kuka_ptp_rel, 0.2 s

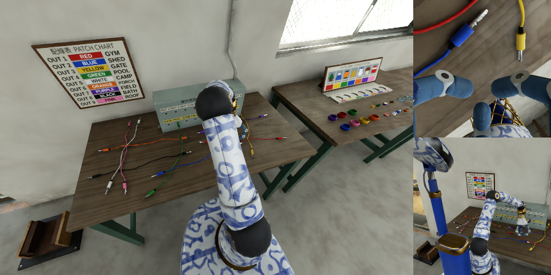R joints -8 44 -35 89 6 70 130, 471 -178 83, -36 -18 -91, -83 -39 40, 21, tips 0 -18 132, 16 9 132, -16 9 132. Torso joints 483. Base. Camera 15 128 705, 63 -19 -75, -29 -96 0

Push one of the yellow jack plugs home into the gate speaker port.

PTP_REL {A1 4.16, A2 0.82, A3 -2.05, A4 -0.40, A5 4.40, A6 2.29, A7 5.13}
